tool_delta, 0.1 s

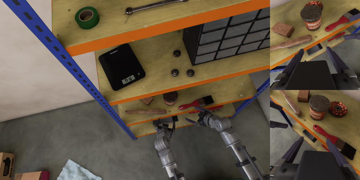R 172 1187 345, -47 75 46, 67 -4 74, 80. L 15 1187 301, 13 75 65, 97 4 -23, 80. Camera 1242, -14 91 40, 99 15 0

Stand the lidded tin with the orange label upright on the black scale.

R522517509507507486500 L521502507504506501500
